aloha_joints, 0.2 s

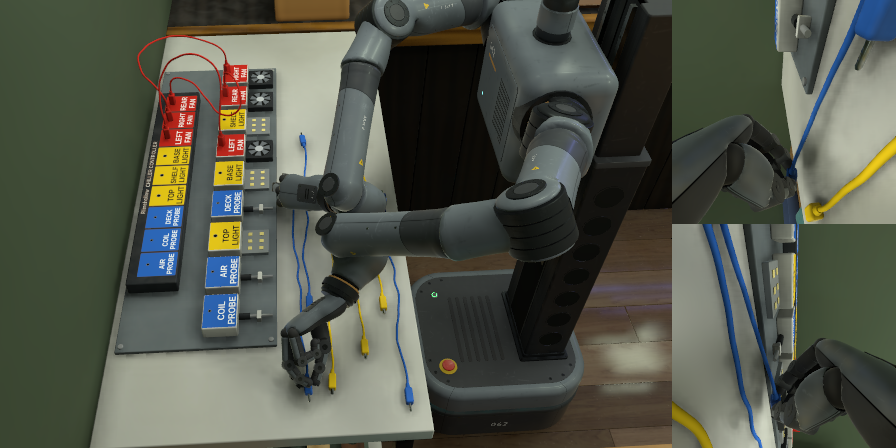R joints 109 -1 -107 64 -116 103 -110, 532 56 32, 11 -79 -60, 98 0 18, 3, tips 16 36 124, 25 59 126, 6 51 123, -13 41 60. L joints 100 89 -122 115 -153 79 -115, 514 485 31, -4 79 -61, -96 -19 -19, 3, tips 16 -37 123, 25 -60 125, 6 -52 123, -13 -40 60. Torso joints 561. Base. Camera 507 1068 1040, -4 -67 -74, -100 6 0
[1.746, 1.548, -2.134, 2.009, -2.674, 1.381, -2.000, 0.03, 0.016, -0.037, 0.123, 0.025, -0.060, 0.125, 0.006, -0.052, 0.123, -0.013, -0.040, 0.060, 1.903, -0.021, -1.862, 1.122, -2.022, 1.789, -1.913, 0.03, 0.016, 0.036, 0.124, 0.025, 0.059, 0.126, 0.006, 0.051, 0.123, -0.013, 0.041, 0.060, 0.561, 0.000, 0.000, 0.000]

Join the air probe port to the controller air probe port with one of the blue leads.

[1.782, 1.587, -2.123, 2.027, -2.655, 1.383, -2.052, 0.00, 0.018, -0.041, 0.122, 0.024, -0.054, 0.123, 0.006, -0.052, 0.124, -0.013, -0.041, 0.058, 1.934, 0.004, -1.847, 1.145, -2.009, 1.798, -1.928, 0.00, 0.018, 0.040, 0.123, 0.024, 0.051, 0.123, 0.006, 0.052, 0.123, -0.013, 0.042, 0.059, 0.561, 0.000, 0.000, 0.000]
